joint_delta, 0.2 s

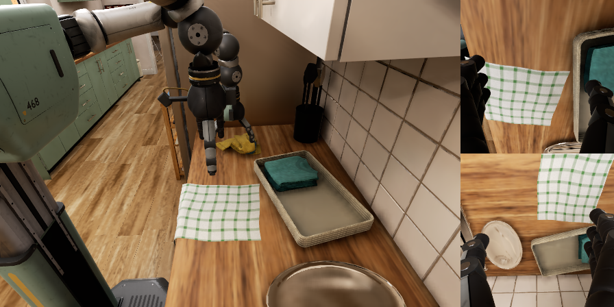R joints 124 19 -113 107 -69 28 85, 484 -63 1236, 0 0 -100, -4 100 0, 125, tips 0 -72 145, 23 70 147, 0 70 147, -23 70 147. L joints 102 41 -115 99 -72 6 -34, 534 243 1078, -1 0 -100, 100 -2 -1, 125, tips 0 72 145, 23 -70 147, 0 -70 147, -23 -70 147. Torso joints 917. Base. Camera 524 -529 1524, 0 84 -55, 100 -3 -4

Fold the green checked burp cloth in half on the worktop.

R488493487490511489447483t500510500i500490500m500490500r500490500 L493488501488504499500482t500490500i500510500m500510500r500510500 B500500500
